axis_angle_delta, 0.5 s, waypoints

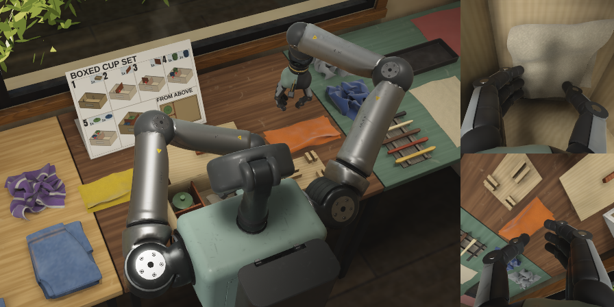R 521 -392 223, 0 0 -100, 59 81 0, 24, tips 0 -22 145, 23 20 147, 0 20 147, -23 20 147. L 339 -157 27, 0 -1 -100, 100 1 0, 64, tips 0 52 144, 23 -30 146, 0 -30 146, -23 -31 146. Base. Camera -525 382 1554, 55 -30 -78, -42 -91 5

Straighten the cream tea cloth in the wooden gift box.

right position: 0.0 0.0 0.0; gripper: 2.5; thumb: 0.0 -0.1 0.0; index: 0.0 0.0 0.0; middle: 0.0 0.0 0.0; ring: 0.0 0.0 0.0
left position: 0.1 0.1 1.0; rotation: -0.06 -0.98 0.20 0.1; gripper: 6.9; thumb: 0.0 0.4 0.0; index: 0.0 0.0 0.0; middle: 0.0 -0.1 0.0; ring: 0.0 0.0 0.0
base: 0.0 0.0 0.0
